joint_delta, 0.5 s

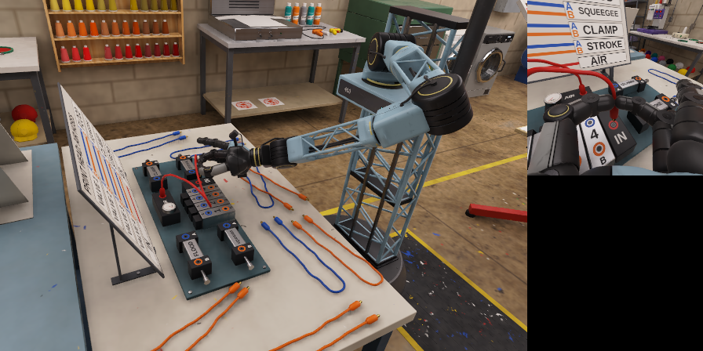R joints -62 86 -55 119 45 -33 139, 795 -29 122, 83 -51 -23, -52 -85 0, 0, tips 0 -13 159, 30 107 171, 0 9 161, -30 107 170. Torso joints 638. Base. Camera 1157 931 746, -46 -71 -54, -87 49 8

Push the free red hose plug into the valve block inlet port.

R500498500500499501500500t500506497i500497501m500491495r500495502
